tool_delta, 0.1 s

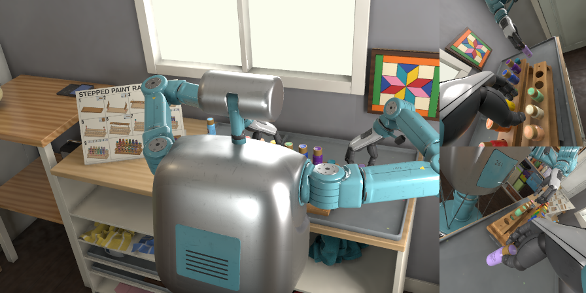R 365 929 1299, 5 100 -2, -97 5 25, 21, tips 15 29 124, 24 64 125, 6 65 125. L 68 891 1371, -1 100 1, -97 -1 -26, 38, tips 15 -20 124, 24 -74 125, 6 -74 126. Base. Camera 1082, -5 53 85, 100 10 0

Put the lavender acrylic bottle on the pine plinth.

R522545478505501499485t501509498i499495499m500495498 L470507474500500498501t500501500i500500500m500500500 B500500500
